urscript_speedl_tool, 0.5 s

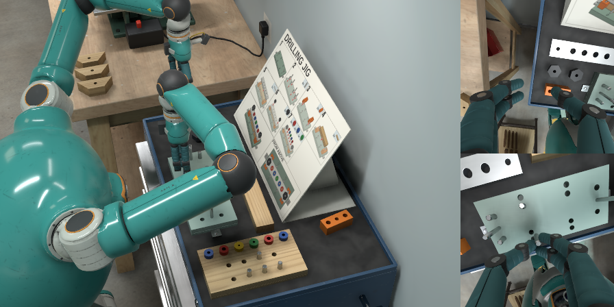R -140 1237 1274, 4 100 -9, 7 -9 -99, 0, tips 0 -10 145, 12 10 147, -12 4 145. L -149 1186 1547, 1 100 1, 37 0 -93, 43, tips 0 31 145, 12 -29 147, -12 -29 147. Base. Camera 1313, -1 69 73, 100 2 0

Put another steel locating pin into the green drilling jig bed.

speedl(in_tool([-0.003, -0.017, 0.018, -0.01, 0.01, -0.06]), a=5) # right
rq_move(255) # right
set_thumb([0.000, 0.000, 0.000]) # right
set_index([0.000, 0.000, 0.000]) # right
set_middle([0.000, 0.000, 0.000]) # right
speedl(in_tool([0.000, 0.000, 0.000, 0.00, 0.00, 0.00]), a=5) # left
rq_move(167) # left
set_thumb([0.000, 0.000, 0.000]) # left
set_index([0.000, 0.000, 0.000]) # left
set_middle([0.000, 0.000, 0.000]) # left
set_base([0.000, 0.000, 0.000])
